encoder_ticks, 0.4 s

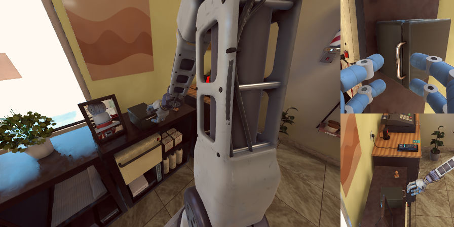R joints 25 11 136 107 22 -131, 783 -138 143, 69 6 -72, 72 6 70, 31, tips 18 -23 147, 18 23 147, -18 23 147, -18 -23 147. Torso joints 408. Camera 282 135 519, 66 -52 -54, -62 -78 0
2335,2176,3590,3267,2294,562,31,18,-23,147,18,23,147,-18,23,147,-18,-23,147,408

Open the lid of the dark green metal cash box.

2339,2201,3594,3367,2325,456,20,18,-18,147,18,18,147,-18,18,147,-18,-18,147,408
